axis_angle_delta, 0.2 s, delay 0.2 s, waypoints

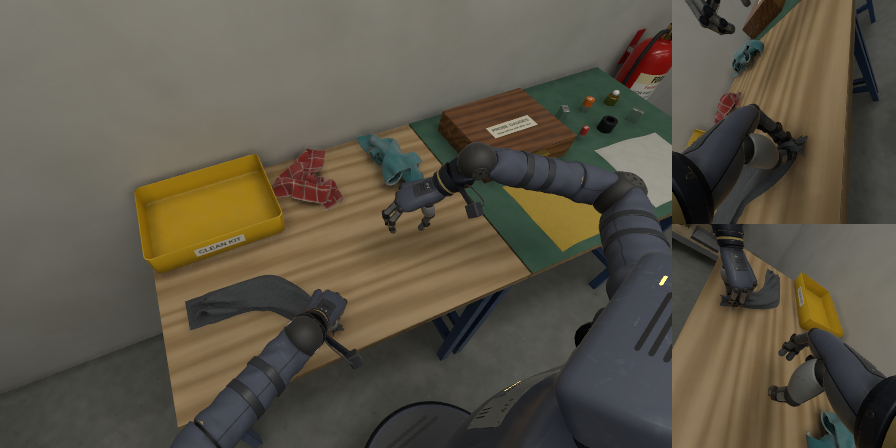R 501 -156 153, 2 2 -100, 55 83 3, 51, tips 15 14 125, 23 79 126, 6 80 125, -10 40 66, -21 39 60. L 458 91 17, 15 2 -99, -45 89 -6, 2, tips 14 -34 126, 24 -51 126, 7 -51 126, -10 -43 56, -22 -41 51. Base. Camera 159 264 875, 49 -32 -81, -56 -83 -1

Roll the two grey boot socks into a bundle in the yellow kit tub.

right position: 0.0 0.1 -0.1; rotation: 0.76 -0.31 0.58 0.4; gripper: 5.0; thumb: 0.0 -0.1 -0.1; index: 0.1 0.0 0.0; middle: 0.0 0.0 0.0; ring: 0.0 0.0 0.0; little: 0.0 0.0 0.0
left position: 0.4 0.3 0.7; rotation: -0.32 0.93 0.16 3.2; gripper: 0.0; thumb: 0.2 -2.0 -0.7; index: -0.2 0.9 -0.3; middle: -0.1 0.8 -0.5; ring: 0.0 0.0 0.0; little: 0.1 0.1 0.1
base: 0.0 0.0 0.0
